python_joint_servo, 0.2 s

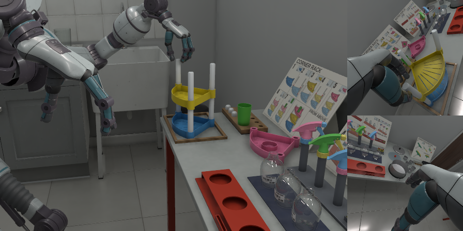R joints 106 65 -33 125 -105 105 -132, 614 -322 359, 0 0 -100, 100 0 0, 119, tips 21 -14 152, 30 130 154, 6 130 155. L joints 1 72 69 114 89 -90 1, 503 617 286, 1 -1 -100, -99 15 -1, 35, tips 21 -30 153, 34 -86 155, 9 -85 154. Torso joints 320. Base. Camera 1031 -911 624, -32 88 -35, 94 34 -1
right.servo_j([1.857, 1.135, -0.583, 2.188, -1.824, 1.830, -2.311])
right.gripper.move(0.119)
right.move_thumb(0.021, -0.014, 0.152)
right.move_index(0.030, 0.130, 0.154)
right.move_middle(0.006, 0.130, 0.155)
left.servo_j([0.010, 1.253, 1.213, 1.996, 1.554, -1.569, 0.013])
left.gripper.move(0.035)
left.move_thumb(0.021, -0.030, 0.153)
left.move_index(0.034, -0.086, 0.155)
left.move_middle(0.009, -0.085, 0.154)
torso.move(0.320)
base.move(0.000, 0.000, 0.000)

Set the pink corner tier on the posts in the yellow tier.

right.servo_j([1.856, 1.135, -0.584, 2.186, -1.825, 1.829, -2.312])
left.servo_j([0.023, 1.341, 1.194, 1.962, 1.566, -1.554, 0.076])
left.gripper.move(0.054)
left.move_thumb(0.021, -0.019, 0.153)
left.move_index(0.034, -0.097, 0.155)
left.move_middle(0.009, -0.096, 0.154)
